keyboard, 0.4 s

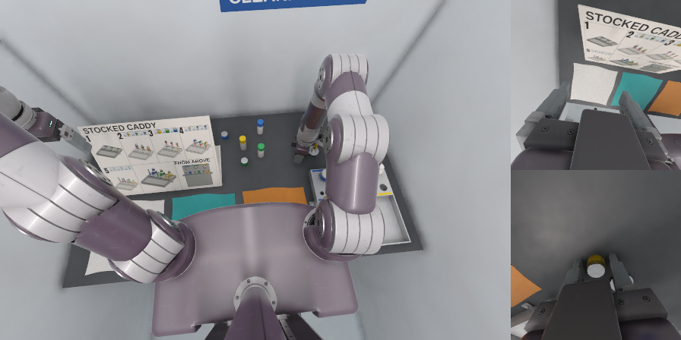R 188 842 444, 0 100 -1, 28 1 96, 49. L -499 513 287, 0 100 0, 100 0 10, 94. Base. Head -6 66. Camera 855, 0 91 41, 100 0 0

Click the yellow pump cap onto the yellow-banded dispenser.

R> f1 x31
